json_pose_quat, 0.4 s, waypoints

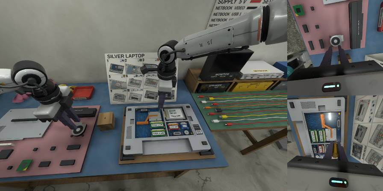R 493 -86 932, 0 0 -100, 99 -13 0, 17. L 395 306 913, 0 0 -100, 100 5 0, 26. Base. Head 0 45. Camera 151 0 1332, 71 0 -71, 0 -100 0
{"right": {"position": [0.493, -0.086, 0.932], "rotation": [0.001, 0.751, 0.660, -0.001], "gripper": 0.017}, "left": {"position": [0.395, 0.306, 0.913], "rotation": [0.001, 0.688, 0.726, 0.002], "gripper": 0.026}, "base": [0.000, 0.000, 0.000], "head": [-0.001, 0.785]}

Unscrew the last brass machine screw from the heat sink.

{"right": {"position": [0.494, -0.086, 0.925], "rotation": [0.000, 0.637, 0.771, 0.000], "gripper": 0.000}}
